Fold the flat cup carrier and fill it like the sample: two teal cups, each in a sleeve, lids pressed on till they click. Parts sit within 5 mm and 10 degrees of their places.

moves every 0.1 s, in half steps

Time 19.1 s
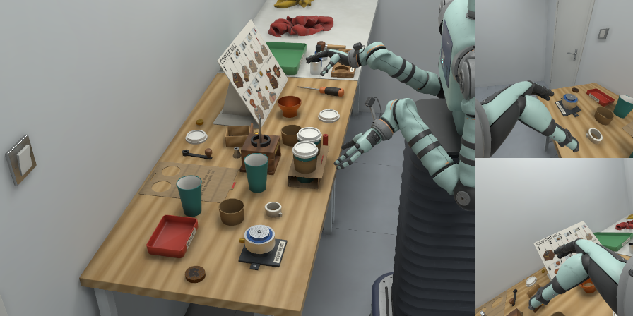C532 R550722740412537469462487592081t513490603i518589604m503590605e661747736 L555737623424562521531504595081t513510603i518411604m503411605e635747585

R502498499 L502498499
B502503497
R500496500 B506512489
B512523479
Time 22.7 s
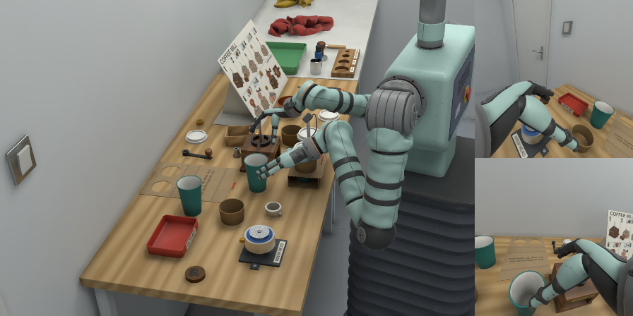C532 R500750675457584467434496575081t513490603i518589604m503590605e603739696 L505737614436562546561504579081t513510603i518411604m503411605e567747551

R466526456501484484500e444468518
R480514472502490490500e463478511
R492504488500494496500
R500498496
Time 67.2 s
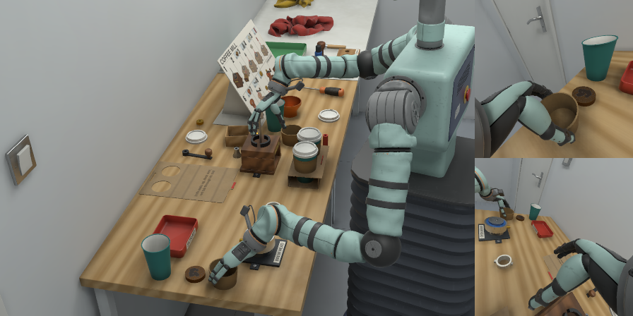C532 R507742673510595470405500467081t513489603i518589604m504589605e590715721 L470783563461587531563500578071t513501604i517416605m503419605e564738526

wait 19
Lt500499500i500501500
Lt500501500i500499500
Lm500499500
Lt500502500i500498500m500498500
Lt500503500i500498500m500497500
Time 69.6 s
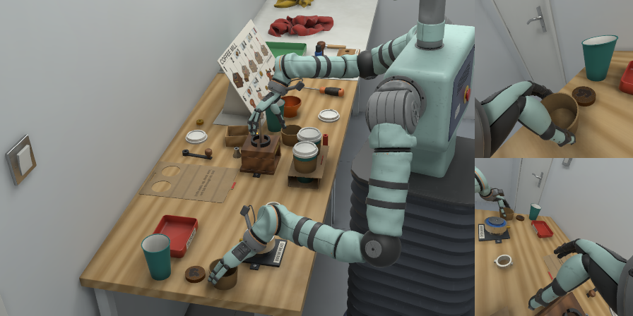C532 R507742673510595470405500467081t513489603i518589604m504589605e590715721 L470783563461587531563500578075t512503604i518414605m503418605e564738526

Lt500504500i500496499m500495500
Lt500508499m500493500
hold
hold
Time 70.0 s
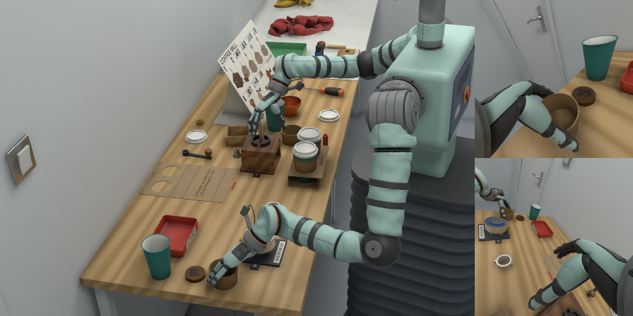C532 R507742673510595470405500467081t513489603i518589604m504589605e590715721 L470783563461587531563500578081t512510603i518411604m503411605e564738526

Lt501501500
hold
Lt500499500
hold
L503496501
L503488501
L503476501
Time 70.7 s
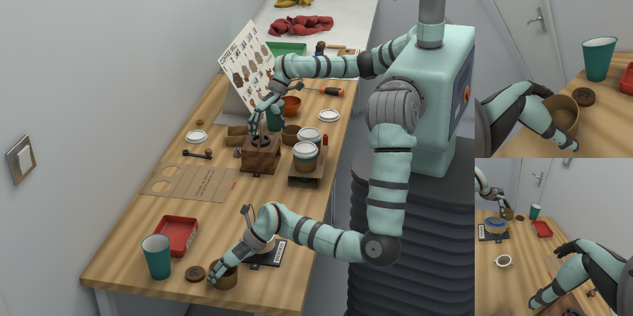C532 R507742673510595470405500467081t513489603i518589604m504589605e590715721 L470781563461587531563500578081t513510603i518411604m503411605e564738526

L502458504500502500500e496494491
L502440508498506501500e492490488
L502442519496514502500e491490486
L504454531495522504500e486488485
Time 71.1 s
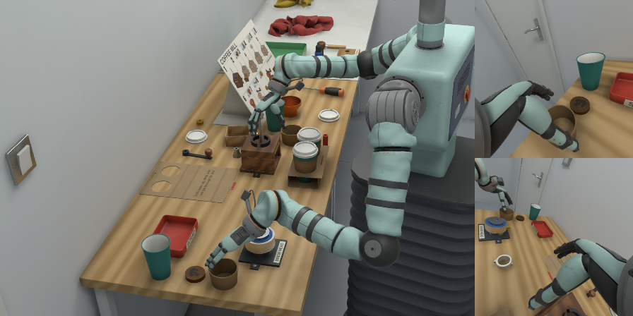C532 R507742673510595470405500468081t513489603i518589604m504589605e590715721 L471770566463587533569502572081t513510603i518411604m503411605e563736524

L504466540494530505500e481484483
L503474547493534503500e476482483
L504478549493536503500e473480484
L504480549491536504500e470480483
